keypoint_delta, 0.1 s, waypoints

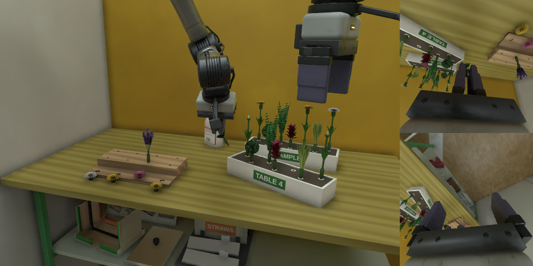R 187 67 464, 0 100 0, -63 0 -78, 94. L 53 225 825, 11 90 42, -97 0 26, 9. Base. Camera 454, 0 28 96, 100 -1 0

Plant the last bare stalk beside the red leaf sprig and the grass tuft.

R500500500 L544469500506511469488511473 B500500500
